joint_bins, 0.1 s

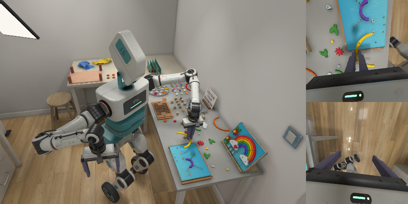R joints 143 83 -114 113 107 -114 72, 330 -420 233, 0 0 -100, -64 -77 0, 128. L joints 109 37 -111 98 -76 79 20, 472 179 88, -1 0 -100, -59 -80 0, 11. Torso joints 301. Base. Camera 859 -707 1064, -51 63 -59, 77 64 2

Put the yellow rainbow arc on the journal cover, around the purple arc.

128 128 128 128 128 128 128 255 123 114 131 107 130 130 121 1 128 128 128 128
